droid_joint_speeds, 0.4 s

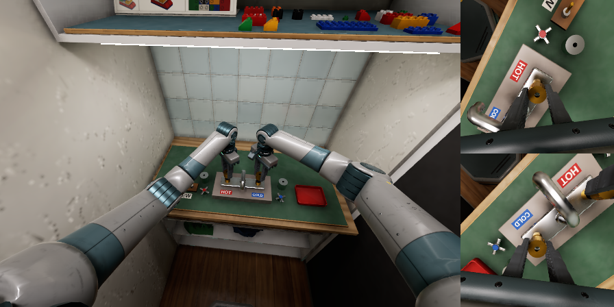R joints 64 15 -76 67 64 -86 -79, 698 -85 127, 0 1 -100, 78 63 0, 34. L joints 48 4 -40 66 32 -103 163, 699 75 127, 0 0 -100, 78 63 0, 35. Torso joints 932. Base. Camera 140 7 820, 71 7 -70, 9 -100 0

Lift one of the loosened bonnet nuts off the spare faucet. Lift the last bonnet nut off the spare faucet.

[-0.12, 0.13, 0.24, 0.34, -0.13, -0.24, 1.99, 0.84, 0.09, 0.30, -0.34, 0.39, 0.45, -0.05, -1.56, 0.83, 0.000, 0.000, 0.000, 0.000]
